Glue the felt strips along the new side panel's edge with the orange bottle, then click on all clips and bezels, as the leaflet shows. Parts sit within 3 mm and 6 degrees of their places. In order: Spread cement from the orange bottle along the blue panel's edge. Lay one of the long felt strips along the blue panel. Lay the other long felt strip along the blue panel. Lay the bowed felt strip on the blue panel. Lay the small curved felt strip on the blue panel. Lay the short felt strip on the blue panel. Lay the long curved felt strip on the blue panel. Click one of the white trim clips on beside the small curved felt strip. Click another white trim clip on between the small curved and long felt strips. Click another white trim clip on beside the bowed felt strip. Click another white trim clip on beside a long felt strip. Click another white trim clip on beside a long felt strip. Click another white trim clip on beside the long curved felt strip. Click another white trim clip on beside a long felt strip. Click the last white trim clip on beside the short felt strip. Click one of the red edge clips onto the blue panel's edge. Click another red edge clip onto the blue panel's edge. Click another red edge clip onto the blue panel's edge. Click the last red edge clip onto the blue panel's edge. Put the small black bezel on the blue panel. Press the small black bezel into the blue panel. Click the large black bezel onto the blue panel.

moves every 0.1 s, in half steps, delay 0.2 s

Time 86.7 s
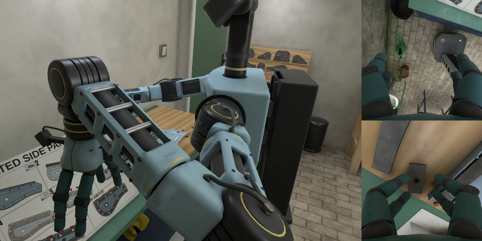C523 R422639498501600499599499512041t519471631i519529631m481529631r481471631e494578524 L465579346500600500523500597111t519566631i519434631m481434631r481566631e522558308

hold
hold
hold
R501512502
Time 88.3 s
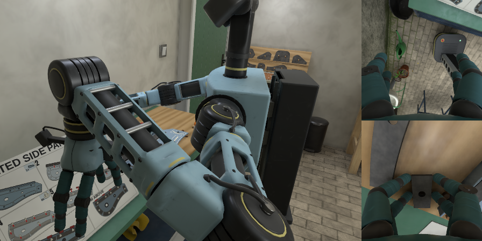C523 R420648499500600500600500504035t519475631i519526631m481526631r481474631e493581520 L465579346500600500523500597111t519566631i519434631m481434631r481566631e522558308

Rt500502499i500497499m500498499r500503499
Rt500505498i500492498m500492498r500508498
Rt500508497i500487496m500487496r500513496
R501496502m500488497
R504486502
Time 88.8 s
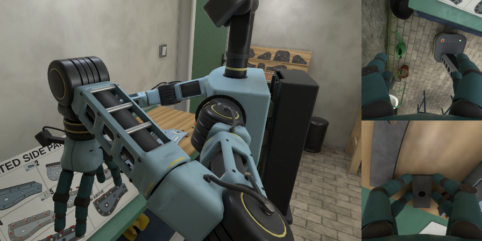C523 R420648499500600500600500503032t519477631i519526631m481525631r481475631e493581520 L465579346500600500523500597111t519566631i519434631m481434631r481566631e522558308

R508464505500504500500r500511497
R518448515500510500500
R550450540500532500500t500506499
R585464565500554500500
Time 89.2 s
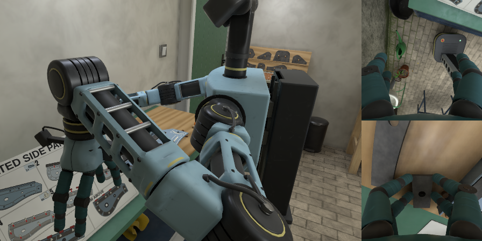C523 R420646500500600500600500503031t519478630i519525631m481524630r481477631e494580521 L465579346500600500523500597111t519566631i519434631m481434631r481566631e522558308

R608478584500570500500
R615486591499576498500
R620492595499580498500
R624494598499584498500
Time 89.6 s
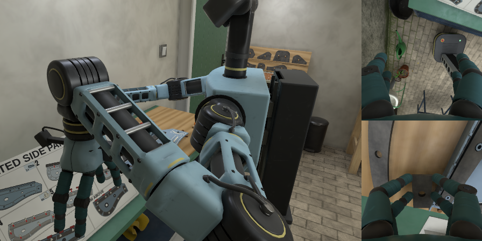C523 R432639509499600501597501476031t519477631i519525631m481524630r481477631e504580536 L465579346500600500523500597111t519566631i519434631m481434631r481566631e522558308

R626494598499586498500
R629496599498586497500
R625496597498584497500
R621498594498580497500
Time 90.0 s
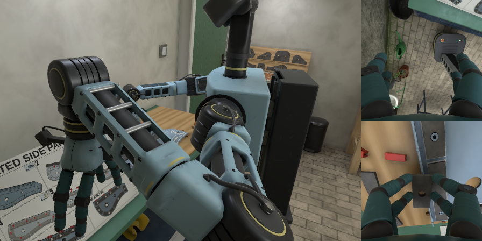C523 R452638525498600501574502433031t519477631i519525631m481524630r481477631e525578552 L465579346500600500523500597111t519566631i519434631m481434631r481566631e522558308

R620498593499580498500
R623500596499582498500
R626500598499586498500
R627502600499586498500
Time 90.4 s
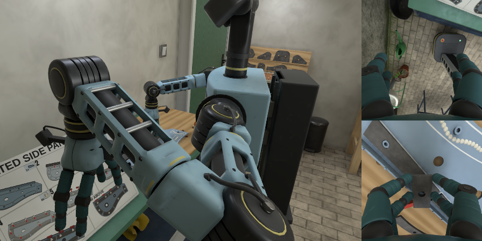C523 R474637542499600500533501406031t519477631i519525631m481524630r481477631e548569559 L465579346500600500523500597111t519566631i519434631m481434631r481566631e522558308

R624504595499584498500
R615506587501576497500
R589508568501560497500
R563508548501540497500
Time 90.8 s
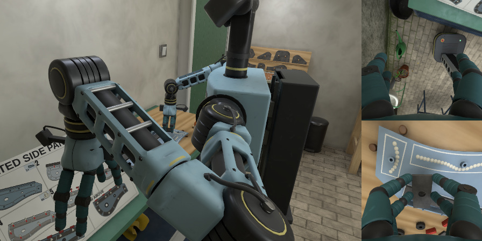C523 R495638559499600500482500402031t519477631i519525631m481524630r481477631e566553559 L465579346500600500523500597111t519566631i519434631m481434631r481566631e522558308

R533506527500522500500
hold
hold
hold
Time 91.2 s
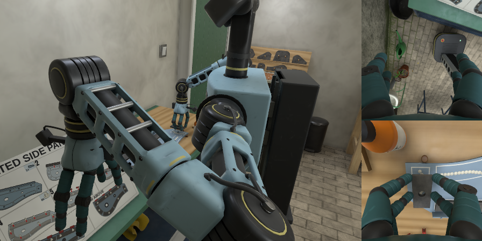C523 R508639569500600500454500411031t519477631i519525631m481524630r481477631e572546556 L465579346500600500523500597111t519566631i519434631m481434631r481566631e522558308

hold
hold
hold
R501500497
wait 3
R502508499
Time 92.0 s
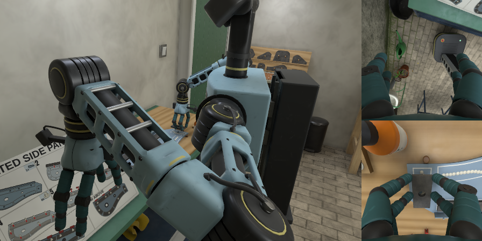C523 R508640569500600500453500412031t519477631i519525631m481524630r481477631e573546556 L465579346500600500523500597111t519566631i519434631m481434631r481566631e522558308

R503518498500498500500
R503528498
R503528498500496500500
R502522499
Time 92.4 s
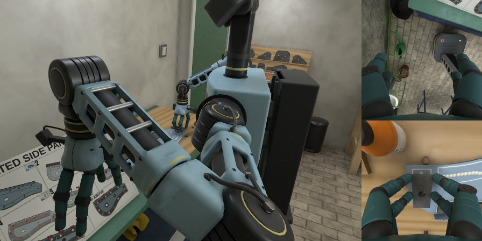C523 R508642569500600500454500411031t519477631i519525631m481524630r481477631e572546556 L465579346500600500523500597111t519566631i519434631m481434631r481566631e522558308

R502512499
hold
hold
R502500499
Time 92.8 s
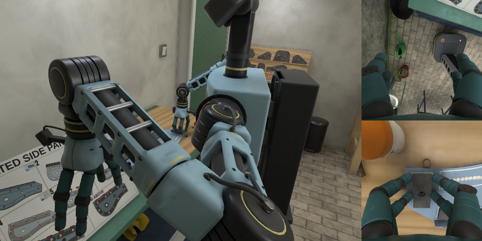C523 R508645569500600500455500411031t519477631i519525631m481524630r481477631e571548557 L465579346500600500523500597111t519566631i519434631m481434631r481566631e522558308

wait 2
R502502499
R502506499t500505499i500491498m500491498r500508498
R502508499t500502499i500497499m500497499r500503499
Rt500499500i500501500m500501500r500499500
R502500499t500497500i500503500m500503500r500497500
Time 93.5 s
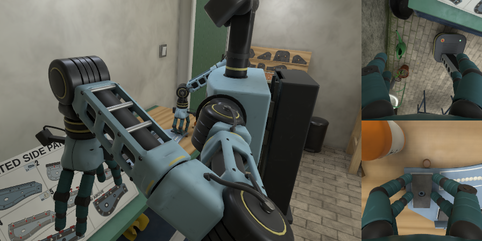C523 R508646569500600500455500411031t519477631i519525631m481524631r481476631e571548557 L465579346500600500523500597111t519566631i519434631m481434631r481566631e522558308

R502492499t500496500i500504500m500504500r500496500
R500472500e516496495
R494454499500496500500t500495500i500504500m500504500r500495500e513490494
R465446496500482500500t500496500m500504500e498506501
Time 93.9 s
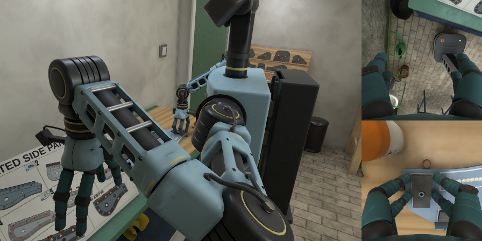C523 R508646569500600500455500411036t519474631i519527631m481526631r481474631e570548557 L465579346500600500523500597111t519566631i519434631m481434631r481566631e522558308

R430452489500462500500
R393464486500444500500t500498500
R370474484500430500500
R356484483500422500500
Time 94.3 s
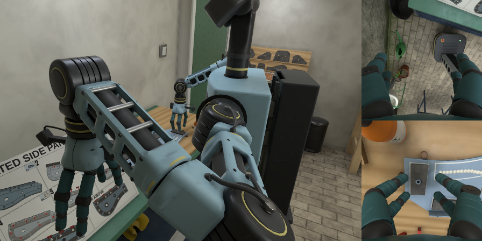C523 R503638568500600500464500407044t519470631i519531631m481530631r481469631e570549557 L465579346500600500523500597111t519566631i519434631m481434631r481566631e522558308

R348486478501418502500
R345490478501416502500e364582490
R343492477501414502500e352566474
R343498477501414502500e347548458
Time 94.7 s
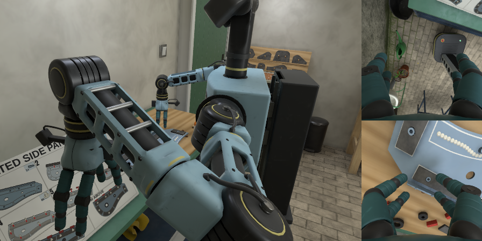C523 R479635565501600499508499400046t519469631i519531631m481531631r481469631e553564560 L465579346500600500523500597111t519566631i519434631m481434631r481566631e521558308

R350502477502418503500
R381506482504434502500
R419508487504454502500
R459506495504476502500
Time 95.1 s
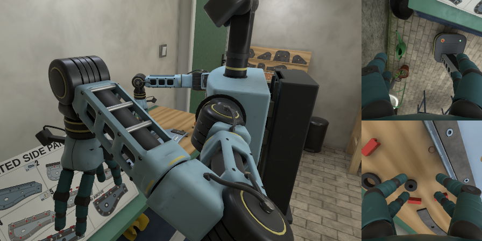C523 R451634562501600498556498417046t519469631i519531631m481531631r481469631e527574554 L465579346500600500523500597111t519566631i519434631m481434631r481566631e522558308

hold
hold
R501500502
R500500500501500502500
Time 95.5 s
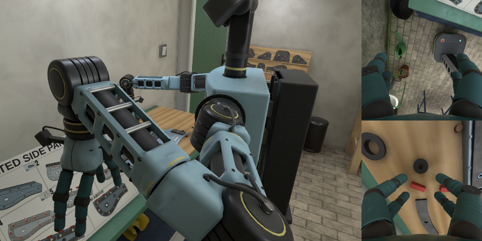C523 R441635560501600500572499431046t519469631i519531631m481531631r481469631e516575548 L465579346500600500523500597111t519566631i519434631m481434631r481566631e522558308

B500500501
B500501510
B499501527
B499502544
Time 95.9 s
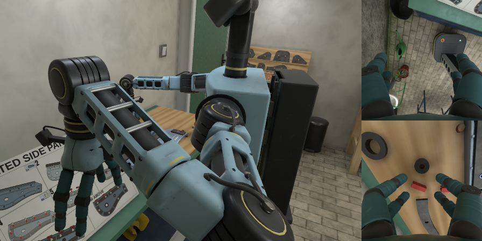C523 R440635560500600500572500431046t519469631i519531631m481531631r481469631e516575548 L465579346500600500523500597111t519566631i519434631m481434631r481566631e522558308

B499503556
B499504561
B499503559
B499502550
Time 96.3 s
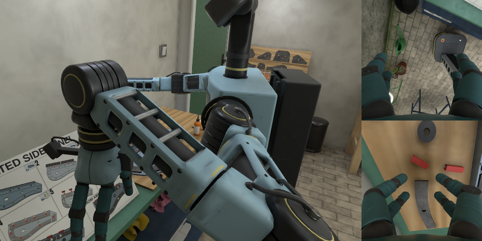C523 R426635545500600500580500440046t519469631i519531631m481531631r481469631e503575542 L475579336500600500512500599111t519566631i519434631m481434631r481566631e536558304

R503500503 B499502534
B499501515
hold
hold
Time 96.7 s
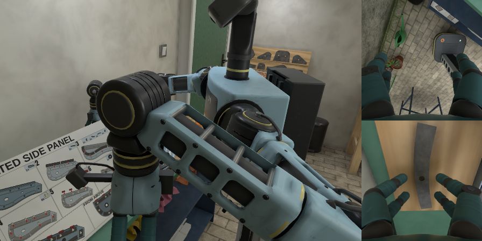C523 R411635524500600500588500452046t519469631i519531631m481531631r481469631e487575532 L490579323500600500497500600111t519566631i519434631m481434631r481566631e555558302

hold
hold
hold
R502512499
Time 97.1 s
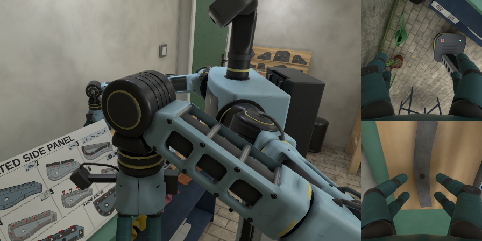C523 R411635524500600500588500452046t519469631i519531631m481531631r481469631e487575531 L491579323500600500497500600111t519566631i519434631m481434631r481566631e556558302

R502528501
R502548501
R501558502
R502556499
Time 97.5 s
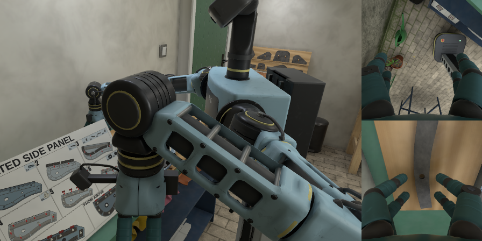C523 R411637523500600500588500453046t519469631i519531631m481531631r481469631e487576531 L491579323500600500497500600111t519566631i519434631m481434631r481566631e556558302

R502544499t500504500i500495500m500496500r500505500
R502526501
Rt500504500m500496500
Rt500504500i500495500m500496500r500505500
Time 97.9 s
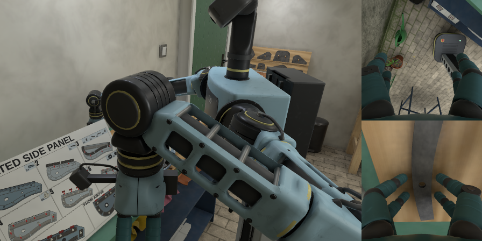C523 R411647523500600500588500452045t519469631i519530631m481531631r481470631e486579529 L491579323500600500497500600111t519566631i519434631m481434631r481566631e556558302

Rt500504500m500496500
Rt500504500i500495500m500496500
Rt500504500i500495500m500496500r500505500
Rt500499500m500501500r500505500
